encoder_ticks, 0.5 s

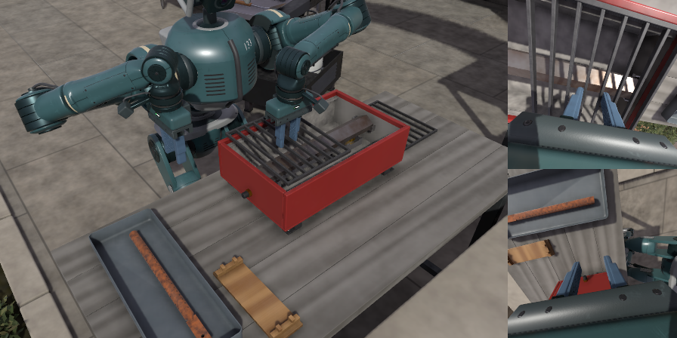R joints 123 71 -92 117 -66 110 -40, 343 -314 223, 1 1 -100, -100 1 -1, 42. L joints 118 7 -101 87 -59 86 -105, 406 -38 171, -5 0 -100, 0 -100 0, 33. Torso joints 278. Base. Camera 1074 -653 799, -62 47 -62, 62 79 -2
3449,2860,1003,3380,1296,3305,1597,42,3390,2130,900,3036,1378,3024,857,33,278,0,0,2048

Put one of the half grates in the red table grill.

3449,2860,1003,3381,1296,3305,1597,42,3381,2130,894,3044,1368,3013,861,0,278,0,0,2048
